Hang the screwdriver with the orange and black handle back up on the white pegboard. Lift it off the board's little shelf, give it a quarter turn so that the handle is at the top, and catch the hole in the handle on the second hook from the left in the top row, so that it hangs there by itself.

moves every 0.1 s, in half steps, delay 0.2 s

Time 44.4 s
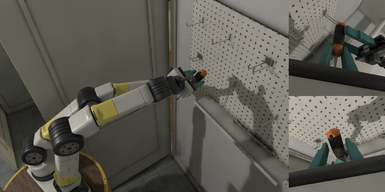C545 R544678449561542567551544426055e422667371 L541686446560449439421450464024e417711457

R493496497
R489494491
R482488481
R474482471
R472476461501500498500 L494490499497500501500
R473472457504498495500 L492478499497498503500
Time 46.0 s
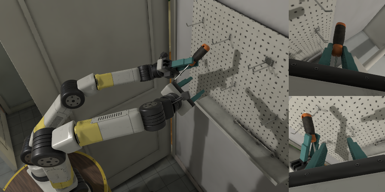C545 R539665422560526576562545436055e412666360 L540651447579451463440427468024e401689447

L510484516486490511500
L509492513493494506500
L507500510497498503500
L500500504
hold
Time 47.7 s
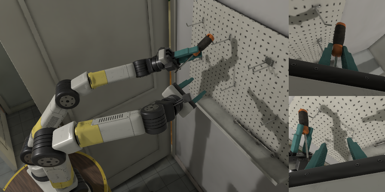C545 R539665422560525576562546436055e412666360 L544646451587457476452416474024e400688445

L501506503
L501506503
L501506503
L499508502
L499506502
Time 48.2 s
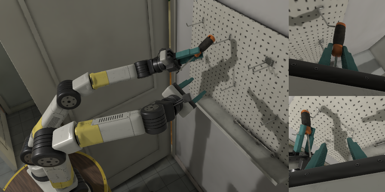C545 R539665422560525576562546436055e412666360 L546649452588457477452416473024e402689445

L499506502
L501506503501500498500
L501508503
L499508502501500498500
L499506502501500498500
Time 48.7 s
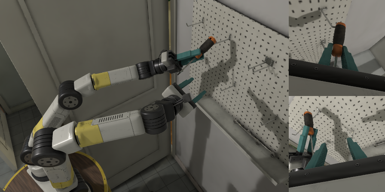C545 R539665422560525576562546436055e412666360 L547651453587457477452417473024e403690446

L499506502502500496500
L499506502
L499506502501500498500
L499504502501500498500
L499502502
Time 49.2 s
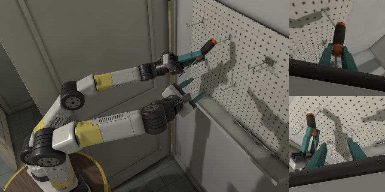C545 R539665422560525576562546436055e412666360 L548654454586455477450418472024e405692446

L498500499501500498500
hold
hold
L494500499500500500531
hold
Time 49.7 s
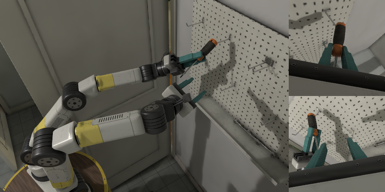C545 R539665422560525576562546436055e412666360 L549654454586454477449419472024e406693446

hold
hold
hold
hold
hold
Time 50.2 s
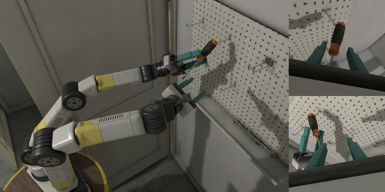C545 R539665422560525576562546436055e412666360 L549655454586454476449419472055e405693446

L488500501
L479506503
L466514507
L452522509
L441530513
L437536513
L436538510
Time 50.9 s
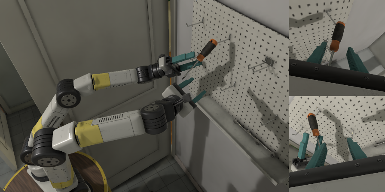C545 R539665422560525576562546436055e412666360 L541659456586454477449419472055e396685447

L437540509
L442538507
L452532504
L466522502
L479514502
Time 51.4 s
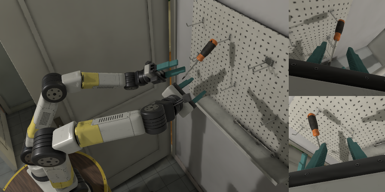C545 R539665422560525576562546436055e412666360 L525670459586454477449419472055e384678448

L488506501
hold
hold
hold
hold
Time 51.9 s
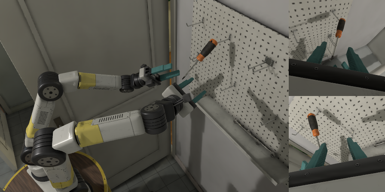C545 R539665422560525576562546436055e412666360 L521673459586454477449419472055e383677448

hold
hold
hold
hold
hold
